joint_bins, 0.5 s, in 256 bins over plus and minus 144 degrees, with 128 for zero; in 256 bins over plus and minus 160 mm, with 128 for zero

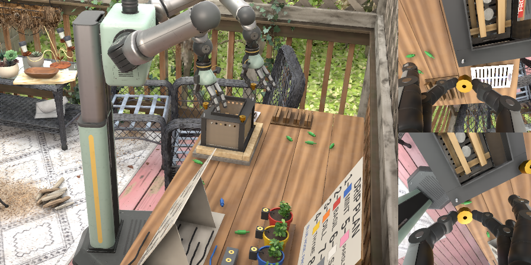R joints 124 24 -111 138 -67 13 -123, 361 -100 241, 7 -4 -100, 81 -59 8, 19, tips 0 -19 145, 23 78 145, 0 18 146, -23 78 145. L joints 115 21 -115 97 -72 15 135, 565 106 240, 10 3 -99, -87 50 -7, 19, tips 0 19 144, 23 -84 143, 0 -17 146, -23 -89 140. Torso joints 773. Base. Camera 383 -1986 1113, -2 88 -47, 100 3 2

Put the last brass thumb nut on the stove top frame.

128 126 129 128 128 128 125 8 128 128 128 128 128 128 128 128 128 128 128 128 127 126 129 127 128 127 130 8 128 128 128 128 128 128 128 128 128 128 128 128 128 128 128 128
